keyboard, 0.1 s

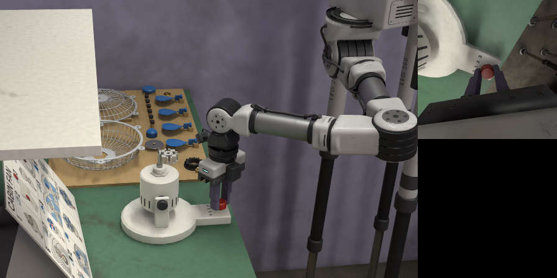R 61 881 1373, 0 100 1, 68 -1 74, 27. Base. Camera 930, 2 46 89, 100 -4 0

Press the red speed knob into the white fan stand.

> f2 x11
